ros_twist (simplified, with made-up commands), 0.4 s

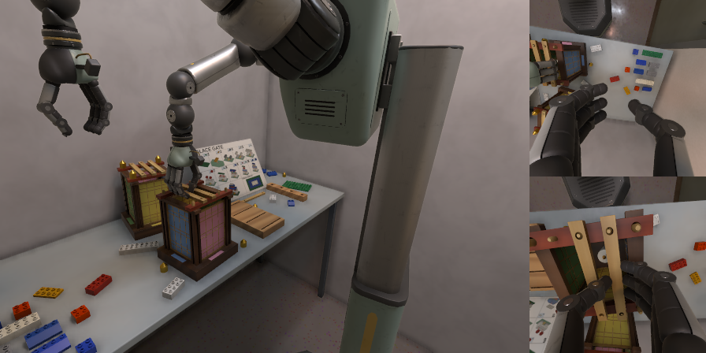R 470 57 260, -1 0 -100, 19 98 0, 14, tips 0 -17 145, 23 13 146, 0 14 146, -23 15 146. L 500 318 492, 1 -1 -100, 13 99 -1, 31, tips 0 25 145, 23 -23 147, 0 -23 147, -23 -24 147. Base. Camera -96 644 604, 42 -84 -34, -89 -46 4

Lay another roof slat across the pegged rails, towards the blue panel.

right_twist: {linear: {x: 0.001, y: 0.003, z: 0.018}, angular: {x: 0.00, y: 0.00, z: 0.00}}
right_gripper: {position: 0.017}
right_thumb: {thumb_x: 0.000, thumb_y: -0.015, thumb_z: 0.003}
right_index: {index_x: 0.000, index_y: 0.008, index_z: 0.002}
right_middle: {middle_x: 0.000, middle_y: 0.011, middle_z: 0.002}
right_ring: {ring_x: 0.000, ring_y: 0.010, ring_z: 0.001}
left_twist: {linear: {x: 0.000, y: 0.000, z: 0.000}, angular: {x: 0.00, y: 0.00, z: 0.00}}
left_gripper: {position: 0.030}
left_thumb: {thumb_x: 0.000, thumb_y: 0.000, thumb_z: 0.000}
left_index: {index_x: 0.000, index_y: 0.000, index_z: 0.000}
left_middle: {middle_x: 0.000, middle_y: 0.000, middle_z: 0.000}
left_ring: {ring_x: 0.000, ring_y: 0.000, ring_z: 0.000}
cmd_vel: {linear: {x: 0.000, y: 0.000}, angular: {z: 0.000}}
